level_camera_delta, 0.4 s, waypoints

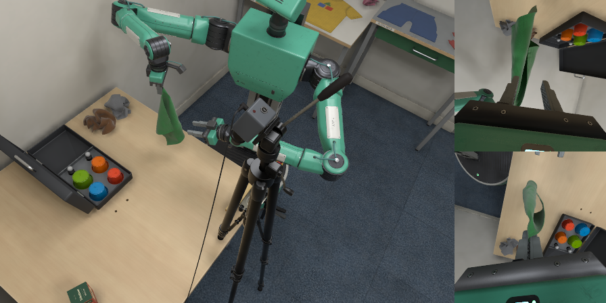R -160 1013 1002, 0 100 1, -11 1 -99, 2. L -22 1131 917, -89 31 35, -36 1 -93, 42. Base. Camera 1418, 9 81 58, 99 -11 0

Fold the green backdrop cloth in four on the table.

R501522500500488500498 L486488509500500500500 B499500500
